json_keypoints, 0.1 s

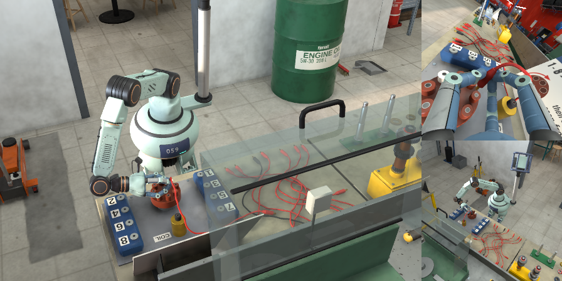R 427 -140 163, 16 96 -22, 99 -17 0, 8, tips 0 -19 146, 7 6 143, -6 5 142. Base. Camera 1617 -423 1280, -74 29 -60, 38 92 -3
{"arm": {"points": [407.8, -255.1, 188.9, 413.4, -137.3, 162.8, 441.4, -142.0, 162.7], "thumb": [0.0, -19.4, 145.8], "index": [6.9, 6.2, 143.3], "middle": [-6.4, 4.6, 142.1]}, "base": [0.0, 0.0, 0.000]}

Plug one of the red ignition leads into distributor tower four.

{"arm": {"points": [410.4, -259.3, 182.4, 417.1, -141.6, 156.3, 442.8, -146.0, 156.3], "thumb": [1.0, 6.6, 130.8], "index": [-0.1, -12.8, 133.3], "middle": [-9.4, -6.9, 140.6]}}
